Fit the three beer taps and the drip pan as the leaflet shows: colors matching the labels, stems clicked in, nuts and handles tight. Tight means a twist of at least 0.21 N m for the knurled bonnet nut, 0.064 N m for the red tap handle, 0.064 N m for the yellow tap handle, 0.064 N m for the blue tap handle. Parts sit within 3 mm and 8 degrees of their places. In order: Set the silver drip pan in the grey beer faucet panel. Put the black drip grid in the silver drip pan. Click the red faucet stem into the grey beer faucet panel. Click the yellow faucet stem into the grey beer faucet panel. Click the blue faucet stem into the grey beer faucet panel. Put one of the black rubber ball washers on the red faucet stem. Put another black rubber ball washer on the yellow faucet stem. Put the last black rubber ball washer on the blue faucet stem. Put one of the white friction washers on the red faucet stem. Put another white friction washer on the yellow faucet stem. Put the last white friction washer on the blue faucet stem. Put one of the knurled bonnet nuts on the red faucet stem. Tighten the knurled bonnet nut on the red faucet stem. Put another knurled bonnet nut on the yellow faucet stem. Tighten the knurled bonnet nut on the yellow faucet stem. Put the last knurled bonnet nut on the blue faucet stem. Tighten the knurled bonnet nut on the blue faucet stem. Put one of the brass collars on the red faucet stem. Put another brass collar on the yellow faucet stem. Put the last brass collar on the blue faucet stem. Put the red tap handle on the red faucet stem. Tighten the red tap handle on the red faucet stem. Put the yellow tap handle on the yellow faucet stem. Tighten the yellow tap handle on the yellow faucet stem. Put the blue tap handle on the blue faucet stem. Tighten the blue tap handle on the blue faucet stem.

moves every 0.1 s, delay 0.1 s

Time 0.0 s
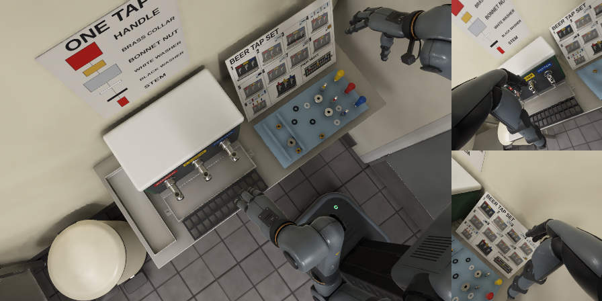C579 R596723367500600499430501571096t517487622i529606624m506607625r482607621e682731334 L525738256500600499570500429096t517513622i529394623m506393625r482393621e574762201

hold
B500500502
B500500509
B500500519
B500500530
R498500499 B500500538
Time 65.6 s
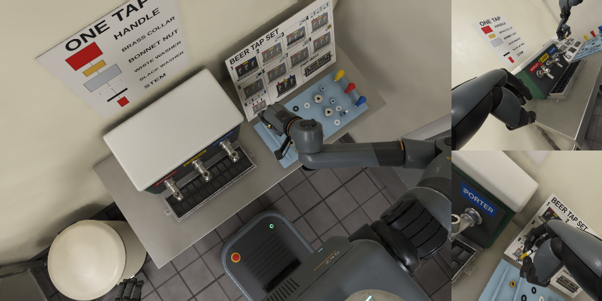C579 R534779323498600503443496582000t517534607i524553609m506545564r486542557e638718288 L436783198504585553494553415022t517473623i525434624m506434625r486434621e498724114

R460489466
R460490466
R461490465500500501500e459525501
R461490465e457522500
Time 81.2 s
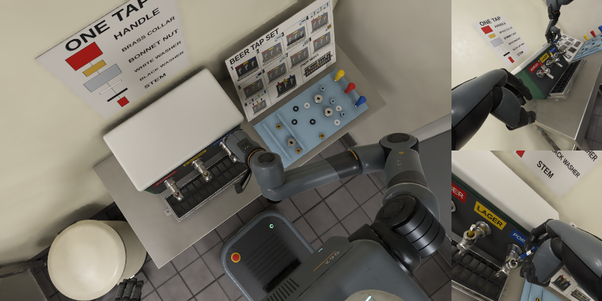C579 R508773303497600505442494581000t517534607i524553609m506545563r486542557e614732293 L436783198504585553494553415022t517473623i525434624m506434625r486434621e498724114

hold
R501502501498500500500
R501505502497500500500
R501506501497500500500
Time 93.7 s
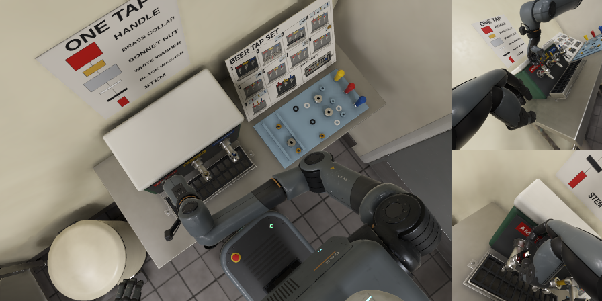C579 R464782270500600500442500582007t517529608i525560609m506545564r486543557e564739282 L436783198505585553494553415022t517473623i525434624m506434625r486434621e498724114

R501504500t501502499i500499499
Rt500499500i500501500
Rt500498500
Rt500497500i500502500
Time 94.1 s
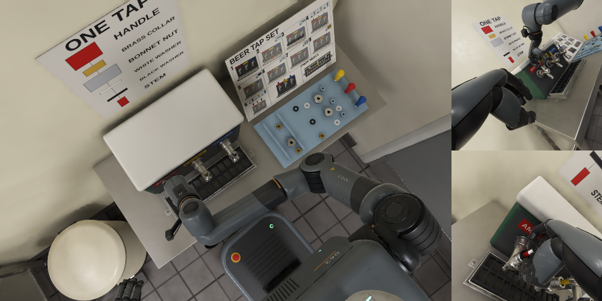C579 R464784270500600500442500582007t517529608i525560609m506545564r486543557e564740281 L436783198505585553494553415022t517473623i525434624m506434625r486434621e498724114

Rt500498500i500504500m500499504r500498503
Rt501500500m500500506r500499505
Rt500501500m500500506r500499505
R500498500t500501500m500500506r500499505
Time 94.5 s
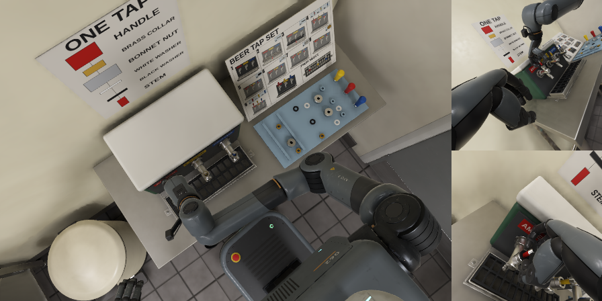C579 R464784270500600500442500582010t517527608i525564609m506544567r487542560e564740281 L436783198505585553494553415022t517473623i525434624m506434625r486434621e498724114

R500491500m500500505r500499505
R500483500r500499504e497496505
R501475501m500500502
R505472503t500498500i500503500
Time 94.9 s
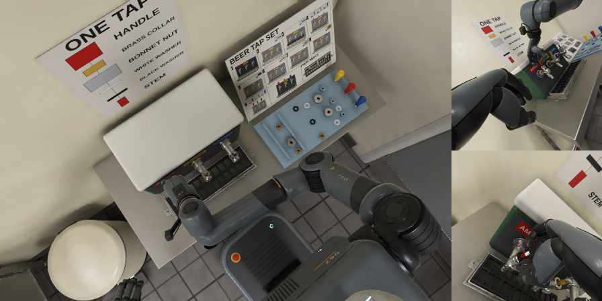C579 R464780270500600500442500582010t517528608i526564609m506544574r487541566e564739282 L436783198505585553494553415022t517473623i525434624m506434625r486434621e498724114

R518479509500498500500
R533490515500497500500
R543495520500496500500e544501520
R548497522500495500500e550497521
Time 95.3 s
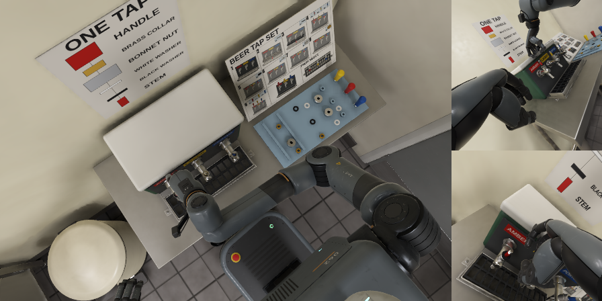C579 R472771274500600500440500580013t517526608i526567609m506544575r487540566e571739286 L435783198505585553494553416022t517473623i525434624m506434625r486434621e498724114

R548498523500495499500e553494518
R547499523500496499500e555490514
R546500523500496499500e556486512
R546502524500496499500e557481510
